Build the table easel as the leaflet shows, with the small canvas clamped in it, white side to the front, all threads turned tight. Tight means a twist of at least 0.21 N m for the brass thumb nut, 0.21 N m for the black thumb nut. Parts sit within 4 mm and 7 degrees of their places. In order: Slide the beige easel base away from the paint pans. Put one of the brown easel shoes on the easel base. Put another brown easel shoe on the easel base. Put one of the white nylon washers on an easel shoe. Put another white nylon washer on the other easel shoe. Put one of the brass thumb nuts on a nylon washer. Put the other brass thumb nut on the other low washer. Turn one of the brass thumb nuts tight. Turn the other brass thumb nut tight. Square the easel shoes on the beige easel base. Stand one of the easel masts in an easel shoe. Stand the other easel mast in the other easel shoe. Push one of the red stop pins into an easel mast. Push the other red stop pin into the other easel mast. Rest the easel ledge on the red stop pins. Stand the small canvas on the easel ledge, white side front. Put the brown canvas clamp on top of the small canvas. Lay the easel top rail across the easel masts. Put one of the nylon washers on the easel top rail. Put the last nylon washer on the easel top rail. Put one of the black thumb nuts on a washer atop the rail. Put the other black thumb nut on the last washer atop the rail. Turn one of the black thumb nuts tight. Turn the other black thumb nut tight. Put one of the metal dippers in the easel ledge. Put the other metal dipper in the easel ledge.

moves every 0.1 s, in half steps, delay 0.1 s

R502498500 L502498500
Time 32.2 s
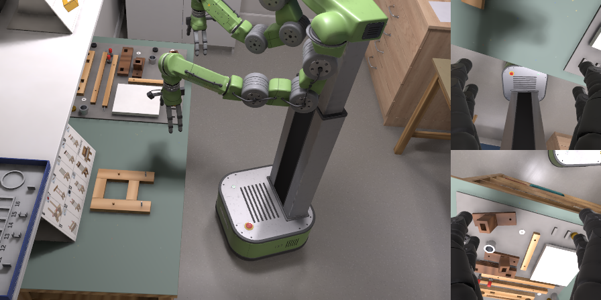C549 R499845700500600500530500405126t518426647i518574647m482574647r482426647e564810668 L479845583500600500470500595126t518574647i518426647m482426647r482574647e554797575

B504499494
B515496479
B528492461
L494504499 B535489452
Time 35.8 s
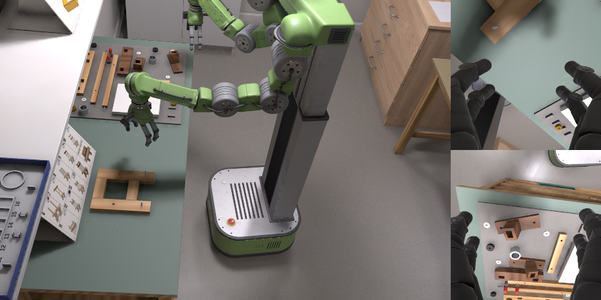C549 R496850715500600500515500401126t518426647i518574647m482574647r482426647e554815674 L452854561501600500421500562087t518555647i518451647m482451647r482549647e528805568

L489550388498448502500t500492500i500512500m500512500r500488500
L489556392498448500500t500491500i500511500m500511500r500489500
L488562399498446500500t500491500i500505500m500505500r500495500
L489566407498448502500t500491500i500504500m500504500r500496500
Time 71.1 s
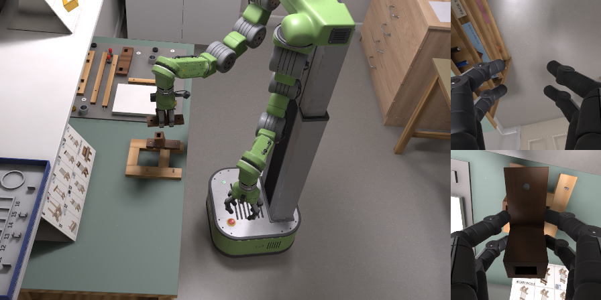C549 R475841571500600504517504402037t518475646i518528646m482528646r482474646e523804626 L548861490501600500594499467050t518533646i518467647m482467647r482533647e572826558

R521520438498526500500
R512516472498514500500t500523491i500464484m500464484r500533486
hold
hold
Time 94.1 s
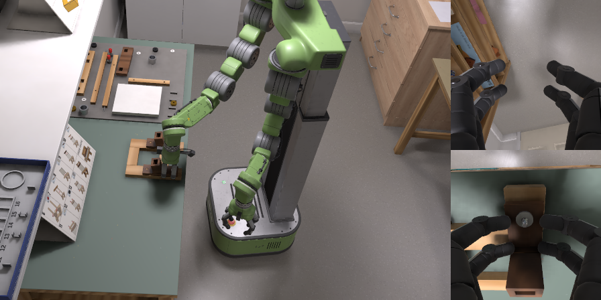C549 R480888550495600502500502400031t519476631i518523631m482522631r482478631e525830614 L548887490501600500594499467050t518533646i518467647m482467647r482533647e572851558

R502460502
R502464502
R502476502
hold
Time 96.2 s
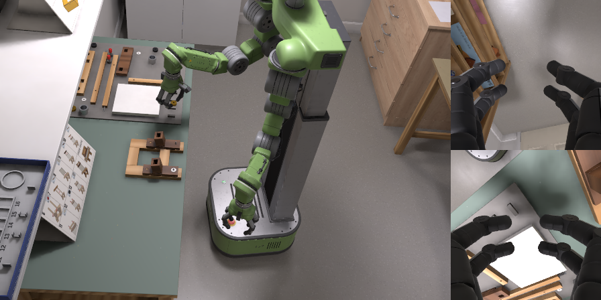C549 R476864624496600502443500418030t519477631i518523631m482523631r482477631e541831657 L548887490501600500594499467050t518533646i518467647m482467647r482533647e572851558

R495506634502528500500
R495508634502528500500
R495508634502528500500
R495512636504528499500
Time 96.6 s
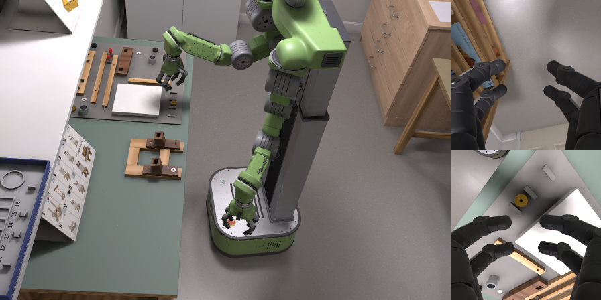C549 R475865651497600502428500430030t519477631i518523631m482523631r482477631e546830666 L548887490501600500594499467050t518533646i518467647m482467647r482533647e571851558

R497514634504526499500
R496514632502526500500
R497514634502528502500
R495516634502528502500
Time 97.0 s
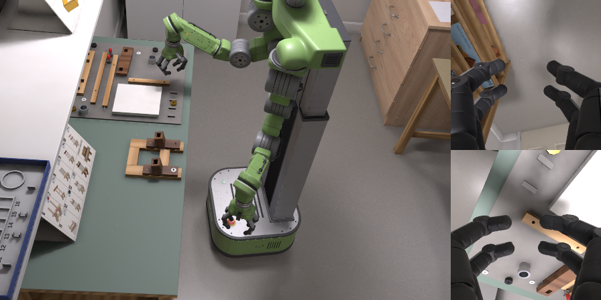C549 R473868679498600503416500445030t519477631i518523631m482523631r482477631e546832670 L548887490501600500594499467050t518533646i518467647m482467647r482533647e571851558

R495518632502528500500e475500532 Le500502500
R495520632502528500500e469500537
R497520634502528502500e466504544
R497524634502528502500e463506550
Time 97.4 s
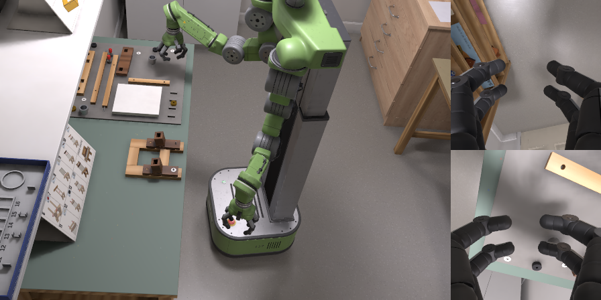C549 R472872706499600503407500463030t519477631i518523631m482523631r482477631e540833677 L548887490501600500594499467050t518533646i518467647m482467647r482533647e571852558

R496526630502530502500
R496532628504532501500
R497536622504532501500
R499540597502528502500
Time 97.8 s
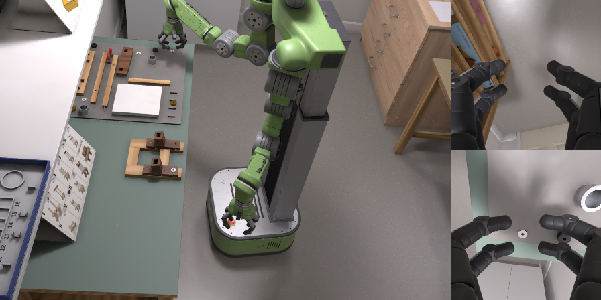C549 R470878733500600504401500484030t519477631i518523631m482523631r482477631e532834689 L548887490501600500594499467050t518533646i518467647m482467647r482533647e571852558

R500538567502522502500
R501524534
R502506512502504502500
hold
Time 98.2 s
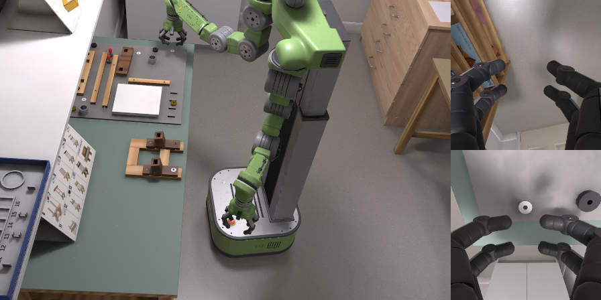C549 R470885748500600504400501499030t519477631i518523631m482523631r482477631e528836697 L548887490501600500594499467050t518533646i518467647m482467647r482533647e571852558

hold
hold
hold
R502500500
R502500498
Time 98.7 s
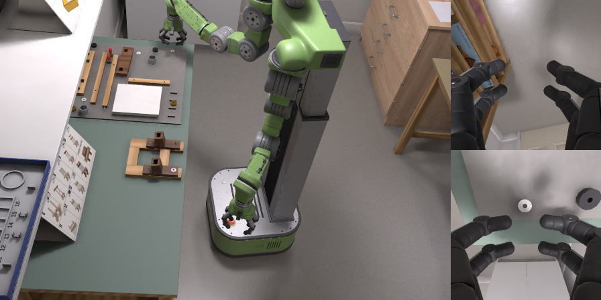C549 R470885748500600505400500500030t519477631i518523631m482523631r482477631e528836697 L548887490501600500594499467050t518533646i518467647m482467647r482533647e571852558

R502500498
hold
hold
R504520497
R504542497
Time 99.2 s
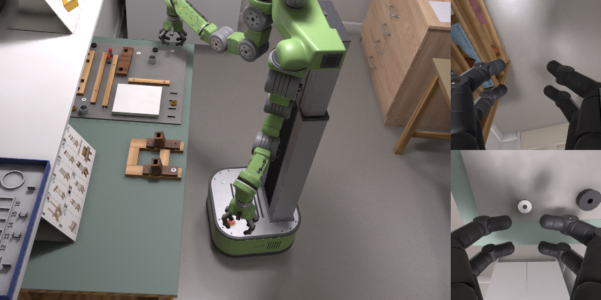C549 R470885748500600505400500500030t519477631i518523631m482523631r482477631e528836697 L548887490501600500594499467050t518533646i518467647m482467647r482533647e571852558

R502548498
R500538500
R502522500
hold
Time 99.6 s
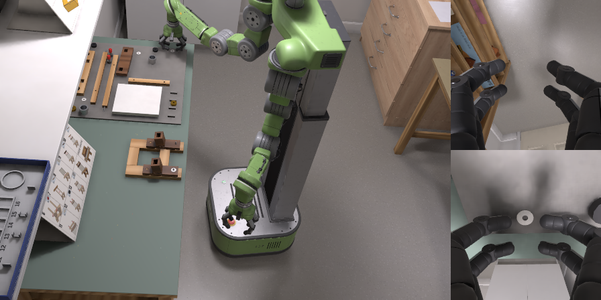C549 R470894748500600505400500500030t519477631i518523631m482523631r482477631e529840696 L548887490501600500594499467050t518533646i518467647m482467647r482533647e571852558

hold
Rt500502500i500497500m500497500r500503500
Rt500505500i500495500m500495500r500505500
Rm500495500
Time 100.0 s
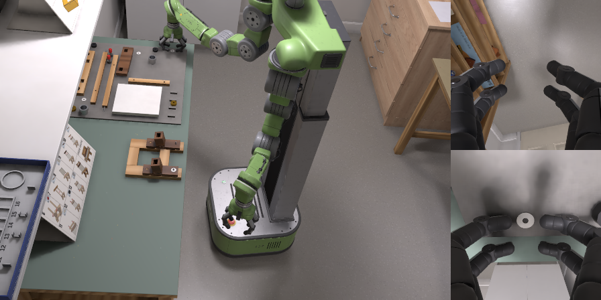C549 R470895748500600505400500500029t519478631i518523630m482522631r482478631e529840696 L548887490501600500594499467050t518533646i518467647m482467647r482533647e571852558

Ri500495500m500495500r500505500
Rt500502500i500495500m500495500r500505500
Rt500502500i500495500m500495500r500505500
Rt500503500i500495500m500495500r500505500
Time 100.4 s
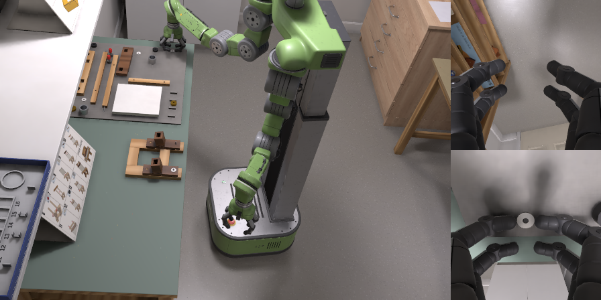C549 R470895748500600505400500500018t519482631i518517630m482516631r482484631e529840696 L548887490501600500594499467050t518533646i518467647m482467647r482533647e571852558

Rt500503500i500495500m500495500r500505500
Rt500499500i500500501m500495500r500505500
Rm500495500r500505500
Rm500495500r500505500
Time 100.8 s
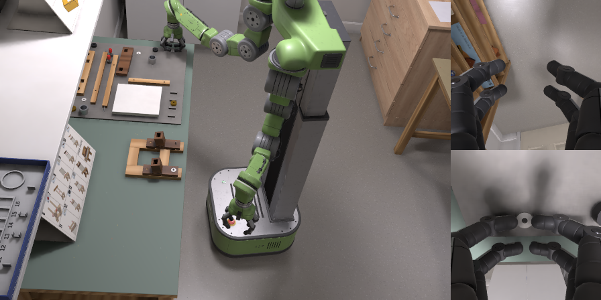C549 R470895748500600505400500500014t519484631i518514631m482511631r482489631e529840696 L548887490501600500594499467050t518533646i518467647m482467647r482533647e571852558

Ri500501500m500495500r500505500
Rt500504499i500496498m500497498r500502498
Rt500506498i500493497m500495496r500505496
R502500500
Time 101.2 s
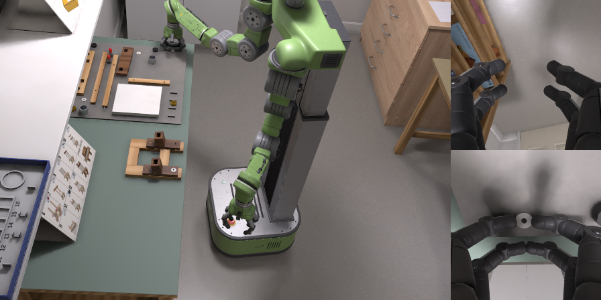C549 R470895748500600505400500500014t519483630i518514631m482507631r482493631e529840696 L548887490501600500594499467050t518533646i518467647m482467647r482533647e571852558

Ri500493497
Rm500496498r500504498
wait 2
R502492500
R502482500
R500476500
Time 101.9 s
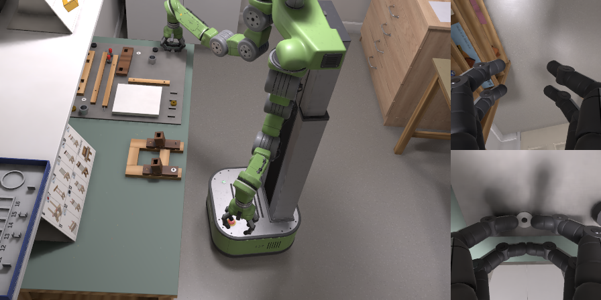C549 R470895748500600505400500500013t519485631i518513631m482506630r482494630e529840696 L548887490501600500594499467050t518533646i518467647m482467647r482533647e571852558

R502474498
R503470491500498500500
R503464479500492500500
R506458448500480500500
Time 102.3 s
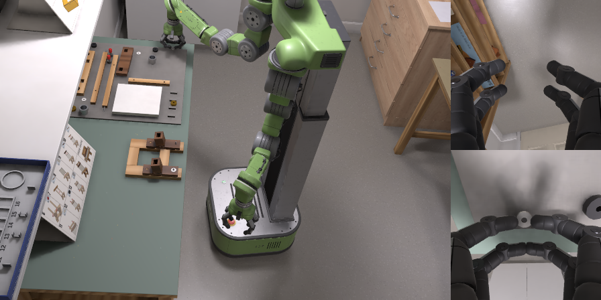C549 R470889747500600505400500499013t519485631i518513631m482506630r482494630e529838696 L548887490501600500594499467050t518533646i518467647m482467647r482533647e571852558

R507452414500468498500
R507452390498464498500
R507456379498464498500e536486444
R508464373498466498500
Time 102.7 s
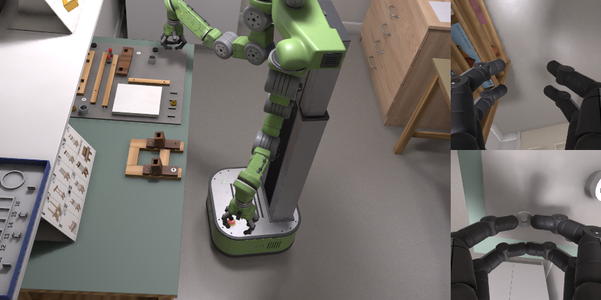C549 R471880731499600505402500480013t519485631i518513631m482506630r482494630e534837687 L548887490501600500594499467050t518533646i518467647m482467647r482533647e571852558

R508470373498466498500
R510474373498466498500
R508474373498468498500
R508476373498468498500
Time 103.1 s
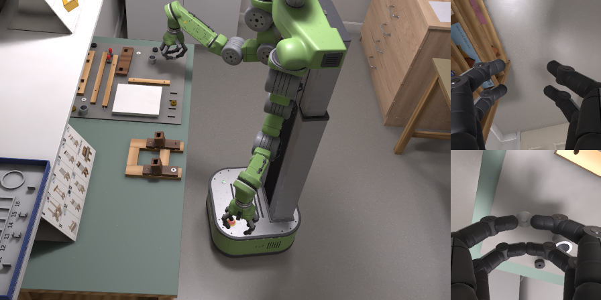C549 R473873705498600505410501456013t519485631i518513631m482506630r482494630e542835676 L548887490501600500594499467050t518533646i518467647m482467647r482533647e571852558

R510478371496468501500
R510480371496468501500
R510482371498468498500
R508486371498468498500
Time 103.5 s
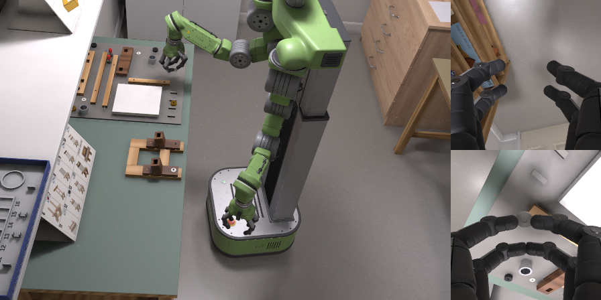C549 R474868678497600504422500437013t519485631i518513631m482506630r482494630e548833670 L548887490501600500594499467050t518533646i518467647m482467647r482533647e571852558

R508488371498468500500
R508490371498468500500
R510490369498466500500
R510492369498466498500
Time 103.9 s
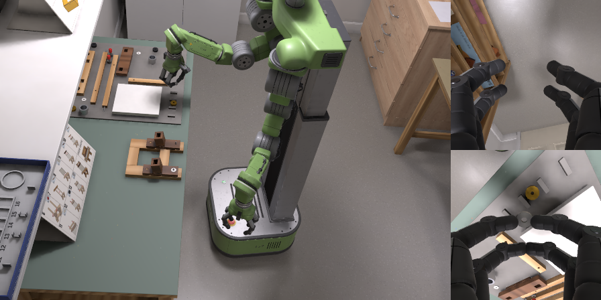C549 R476866651497600504439501421013t519485631i518513631m482506630r482494630e548831666 L548887490501600500594499467050t518533646i518467647m482467647r482533647e571852558

R510496369496468499500
R508502371496468501500e471498458
R508506371498466502500e472498452
R508510371498464502500e471498446
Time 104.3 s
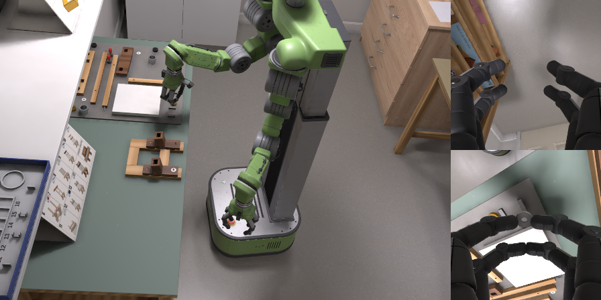C549 R477865623497600502459501409013t519485631i518513631m482506630r482494630e542830658 L548887490501600500594499467050t518533646i518467647m482467647r482533647e571852558

R510518371498464500500e473496442
R509532377498462500500e475500441
R509546387498462500500
R506556420496470503500
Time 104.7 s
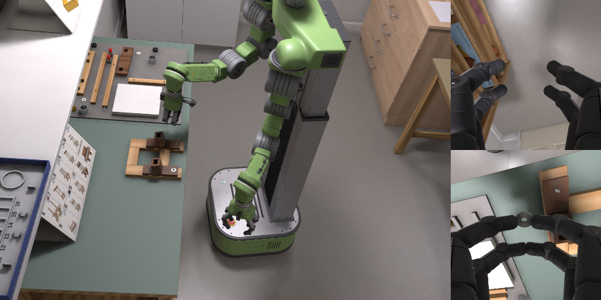C549 R479869597496600502485502401013t519485631i518513631m482506630r482494630e536829646 L548887490501600500594499467050t518533646i518467647m482467647r482533647e571852558

R504556451496480503500
R503538479
hold
hold
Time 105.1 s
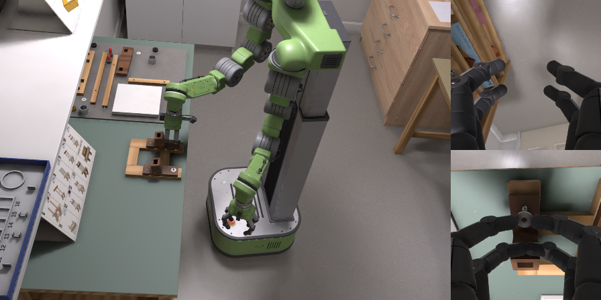C549 R480880584495600501500501400013t519485631i518513631m482506630r482494630e534833639 L548887490501600500594499467050t518533646i518467647m482467647r482533647e572852558

hold
hold
hold
hold
R501498504
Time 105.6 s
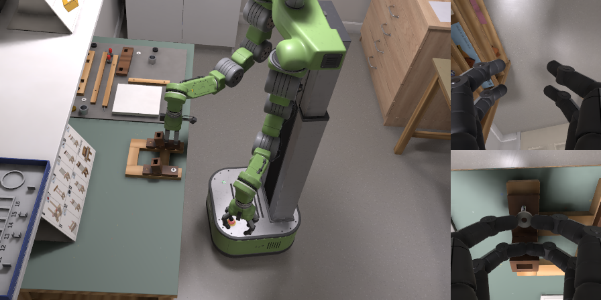C549 R480880584495600500500500400013t519485631i518513631m482506630r482494630e534834640 L548887490501600500594499467050t518533646i518467647m482467647r482533647e571852558

hold
hold
hold
R502514502
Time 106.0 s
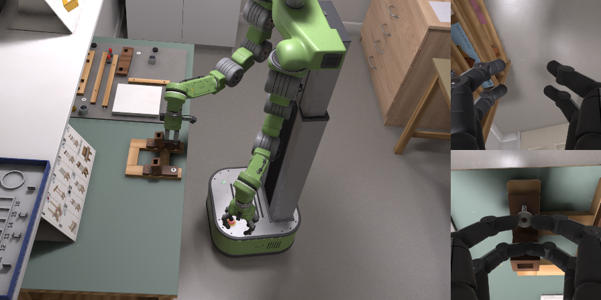C549 R480880585495600500500500400013t519485631i518513631m482506630r482494630e534834640 L548887490501600500594499467050t518533646i518467647m482467647r482533647e571852558

R504528501502500502500
R504522501
hold
hold
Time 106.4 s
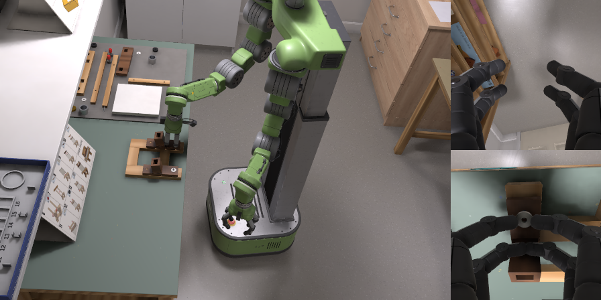C549 R480884585494600501500501400013t519485631i518513631m482506630r482494630e535836640 L548887490501600500594499467050t518533646i518467647m482467647r482533647e571852558

R501498504
R501500504
R501504504500498502500
R500510502
R502512502
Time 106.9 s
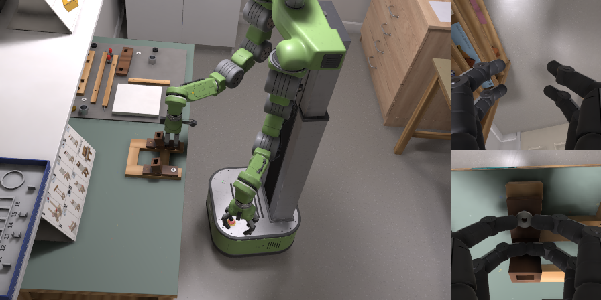C549 R480884585494600501500501400013t519485631i518513631m482506630r482494630e535836640 L548887490501600500594499467050t518533646i518467647m482467647r482533647e571852558

R502512502
R502514502
R500514502t500505497i500494498
R500510502
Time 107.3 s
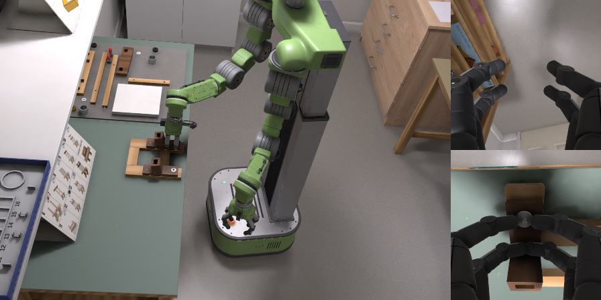C549 R480887585494600502501502400013t519485631i518513631m482506630r482494630e535837640 L548887490501600500594499467050t518533646i518467647m482467647r482533647e571852558

hold
R502500502
hold
Rt500504498i500495498m500497498r500503498
Rt500501499i500498499m500499499r500501499
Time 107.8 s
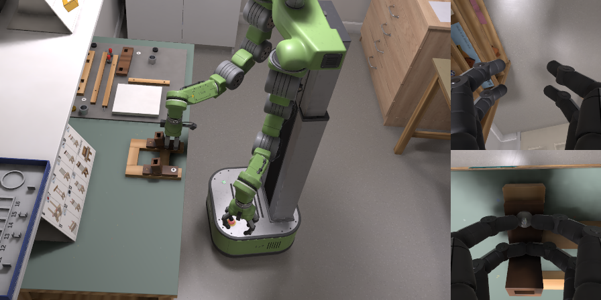C549 R480889585494600501501501400013t519485631i518513631m482506630r482494630e535838640 L548887490501600500594499467050t518533646i518467647m482467647r482533647e571852558

Rt500499500i500501500m500501500r500499500
Rt500498500m500501500r500499500
Rt500498500i500503500m500502500r500498500
Rt500497500i500503500m500503500r500497500
Rt500495500i500507500m500507500r500493500
Rt500492500i500510500m500514500r500486500
Rt500495501m500513501r500488501
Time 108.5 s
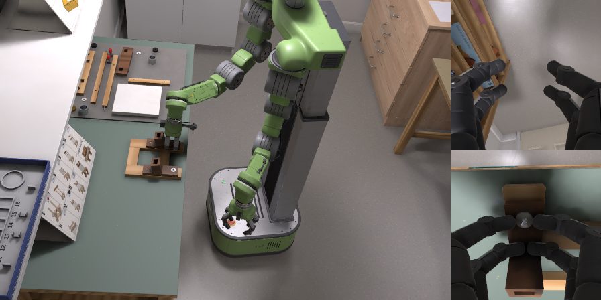C549 R480889585494600502501502400019t519481631i518516631m482510630r482490630e535838640 L548887490501600500594499467050t518533646i518467647m482467647r482533647e571852558

Rt500498500r500491501
Ri500503500
Ri500502500
Rt500501500m500501500
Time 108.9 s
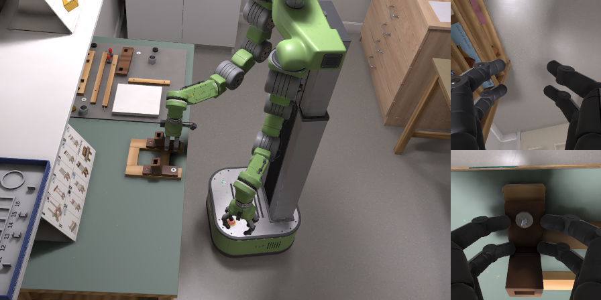C549 R480889585493600501501502400032t519476631i518525630m482522631r482478631e535838640 L548887490501600500594499467050t518533646i518467647m482467647r482533647e571852558

hold
R500496502
R500484502
R502468502i500499500
R502462502i500498500
R502464502
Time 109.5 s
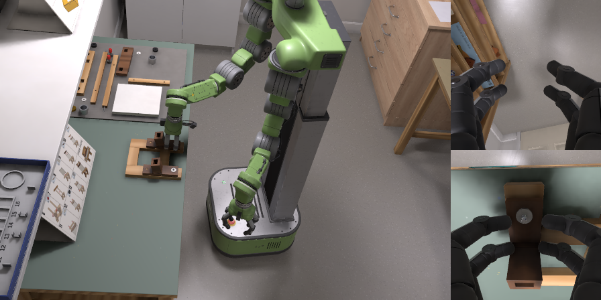C549 R480886585493600501501501400032t519477631i518525630m482523631r482478631e535837640 L548887490501600500594499467050t518533646i518467647m482467647r482533647e571852558

R500476502i500498500
hold
hold
hold
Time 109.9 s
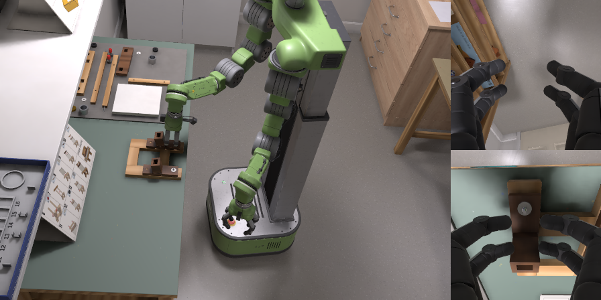C549 R480881585493600501501501400030t519477631i518523630m482523631r482478631e535834640 L548887490501600500594499467050t518533646i518467647m482467647r482533647e571852558

Rt500498502i500502502m500502502r500498502
Rt500489510i500513511m500513511r500487511
Rt500470516i500531517m500531517r500468517
Rt500459514i500539514m500540514r500460514
Rt500461506i500535506m500535506r500465506
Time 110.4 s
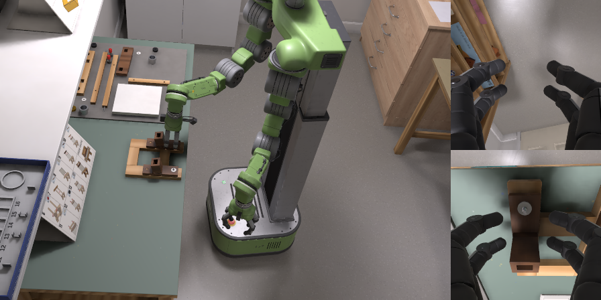C549 R480881585493600502501502400068t519459644i518542644m482542645r482458645e535834640 L548887490501600500594499467050t518533646i518467647m482467647r482533647e571852558

Ri500520501r500479500
Rt500489499i500513499m500513499r500487499
Rt500496499m500507499r500493499
hold
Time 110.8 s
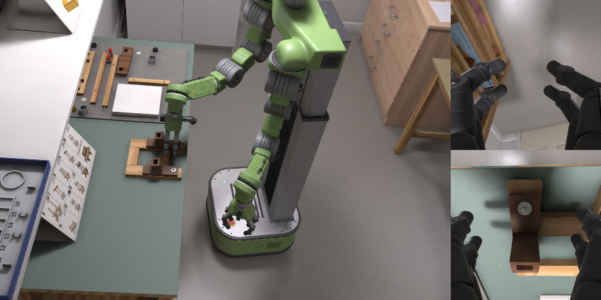C549 R480881585493600502501502400126t519427647i518572647m482572647r482428647e535834640 L548887490501600500594499467050t518533646i518467647m482467647r482533647e571852558

hold
R502478514500488500500t500508500i500494500m500494500r500505500
R501458530500472500500t500513500i500488500m500489500r500511500
R499452559498452498500t500512500i500489500m500489500r500511500
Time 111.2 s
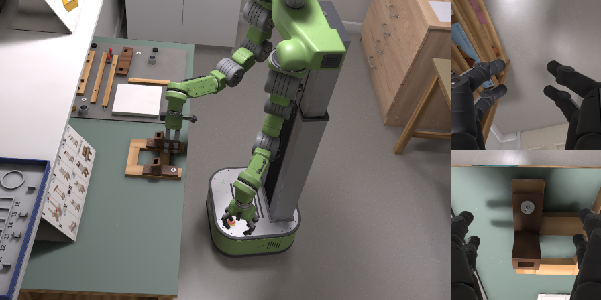C549 R480878586493600501507502400125t519430647i518571647m482571647r482429647e535834640 L548887490501600500594499467050t518533646i518467647m482467647r482533647e571852558

R499458583497436496500t500509499i500489499m500490499r500511499
R499468599498430498500t500506500i500489500m500490500r500511500
R497480608498428498500t500505500i500489500m500489500r500511500
R497490610498426500500t500505500i500488500m500489500r500512500e529500554
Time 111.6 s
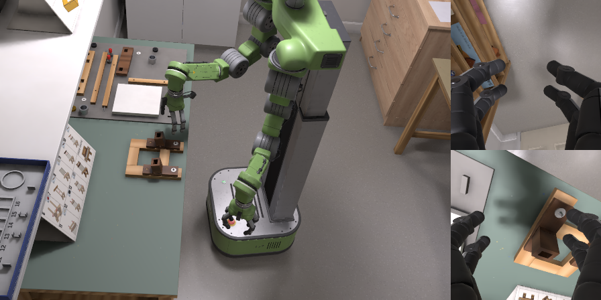C549 R479870604495600496550499413098t519442646i518556647m482557647r482443647e539830650 L548887490501600500594499467050t518533646i518467647m482467647r482533647e571852558

R497498610496426501500t500506500i500489500m500489500r500511500e528512548
R497506610496426503500t500507500i500489500m500489500r500511500e527518542
R499512608496426503500t500508500i500488500m500489500r500512500e526518536 Le500498500
R498524604497426505500t500508500i500488500m500489500r500512500e525514530
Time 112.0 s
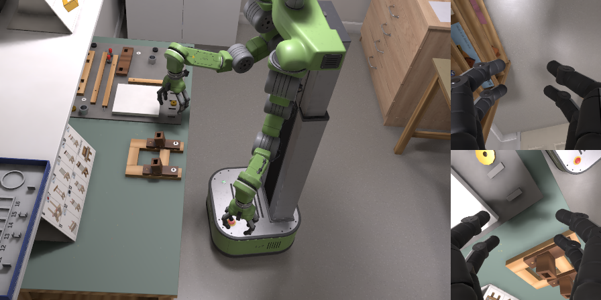C549 R478870626497599490587498451077t519450647i518543647m482544647r482456647e546832661 L548887490501600500594499467050t518533646i518467647m482467647r482533647e571852557

R499536595497430505500t500509500i500488500m500488500r500512500
R501544571497444505500t500509500i500488500m500488500r500512500
R501544542499462504500t500510500i500495500m500489500r500505500
R501528520498480502500t500512500i500495500m500494500r500506500
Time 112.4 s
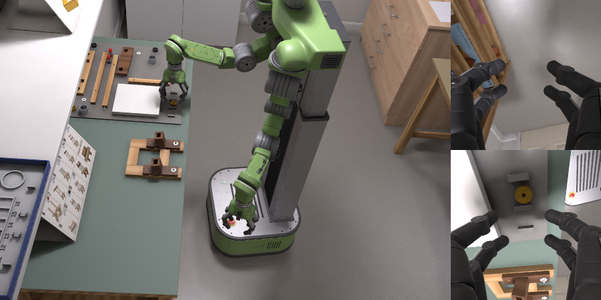C549 R478878643500599486600500494053t519460647i518529647m482531647r482470647e551834667 L548887490501600500594499467050t518533646i518467647m482467647r482533647e571852558

R501510506t500512500m500496500
Rt500503499i500492498m500494498r500508498
Rt500509498i500482495m500483495r500518495
R502500502t500501500i500499500m500499500r500501500
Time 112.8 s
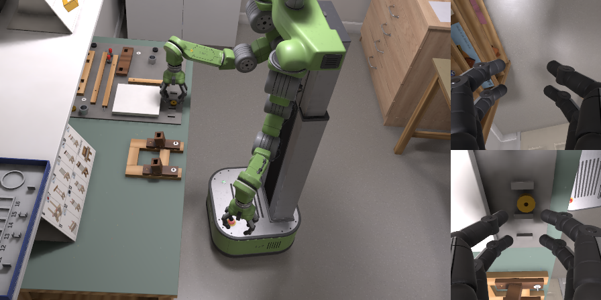C549 R478880644500599486600500500037t519471646i518524646m482524646r482476646e552835667 L548887490501600500594499467050t518533646i518467647m482467647r482533647e571852558

Rt500508499i500494499m500494499r500506499
Rt500499501i500510502m500509502r500490502
Ri500507501r500493501
R502510502
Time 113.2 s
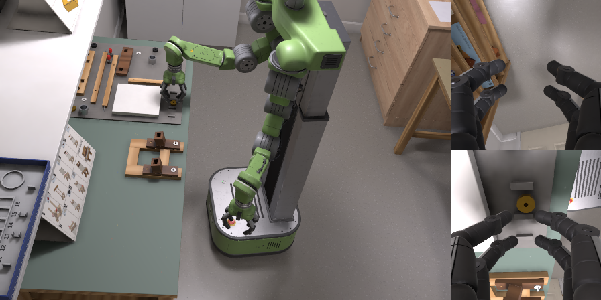C549 R478880644500599486600500500029t519476646i518521645m482521645r482479645e552836667 L548887490501600500594499467050t518533646i518467647m482467647r482533647e571852558

R502532502
R502546500
R502544500500498500500
R502530502
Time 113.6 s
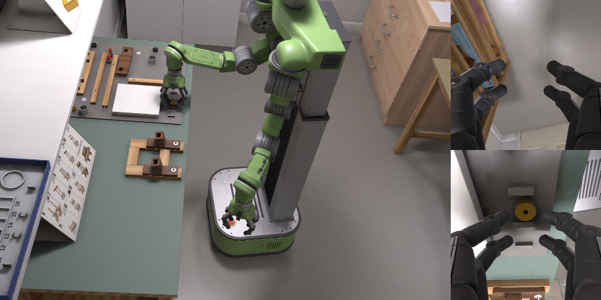C549 R478887644500599486600500500036t519474646i518526646m482525646r482474646e552838667 L548887490501600500594499467050t518533646i518467647m482467647r482533647e571852558

R502514502
hold
hold
Rt500502500i500498500m500498500r500502500
Rt500504500i500496500m500496500r500504500
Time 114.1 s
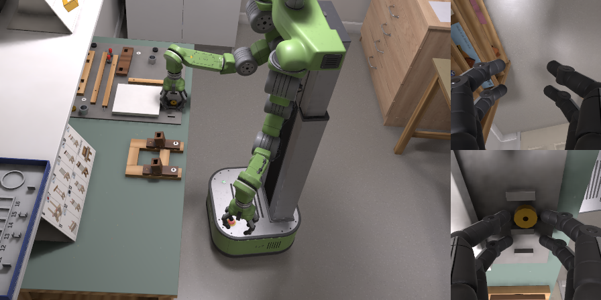C549 R478890644500599486600500501036t519474646i518526646m482525646r482474646e552840667 L548887490501600500594499467050t518533646i518467647m482467647r482533647e571852558

Rt500504500
Rt500504500i500496500m500496500r500504500
Rt500504500i500496500m500496500r500504500
Rt500504500i500496500r500504500
